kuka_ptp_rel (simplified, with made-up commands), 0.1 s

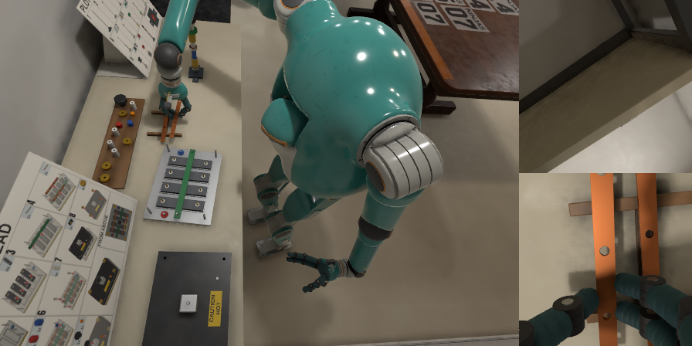R joints 74 77 -85 118 -106 65 -100, 392 -288 805, 5 -2 -100, 95 -30 5, 9, tips 0 -13 146, 12 14 147, -12 14 146. L joints -11 4 36 25 -42 103 -107, 102 322 610, 97 -19 14, 7 81 58, 126, tips 0 75 145, 12 -74 147, -12 -74 147. Torso joints 469. Base. Camera 381 390 1544, -24 -44 -86, -95 29 12

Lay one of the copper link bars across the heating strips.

R: PTP_REL {A1 1.15, A2 -1.83, A3 0.74, A4 1.26, A5 0.16, A6 2.03, A7 3.16}
R: GRIP(0.0)
L: PTP_REL {A1 -0.01, A2 -0.01, A3 0.00, A4 0.05, A5 0.00, A6 -0.04, A7 0.03}
